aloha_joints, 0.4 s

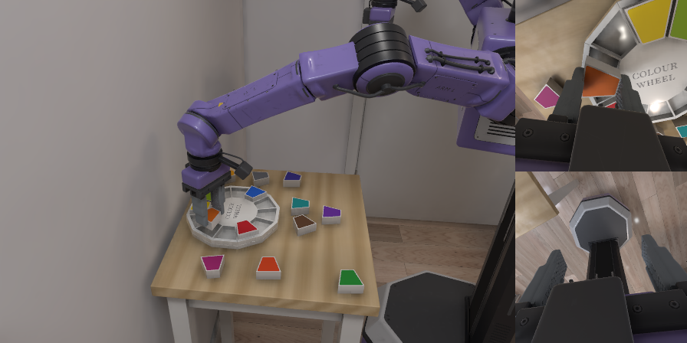R joints 140 31 71 116 102 98 -135, 355 -55 293, 0 0 -100, 0 -100 0, 94. L joints 118 40 19 61 -20 -72 0, 587 474 65, 0 0 -100, -24 -97 0, 41. Torso joints 697. Camera 204 1088 606, 34 -78 -52, -92 -40 -1
[2.056, 0.692, 0.327, 1.072, -0.355, -1.259, 0.007, 0.43, 2.452, 0.541, 1.238, 2.028, 1.785, 1.716, -2.363, 1.00, 0.697]

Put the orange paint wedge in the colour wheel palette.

[2.056, 0.688, 0.327, 1.074, -0.354, -1.255, 0.009, 0.29, 2.452, 0.541, 1.238, 2.028, 1.785, 1.716, -2.363, 1.00, 0.697]
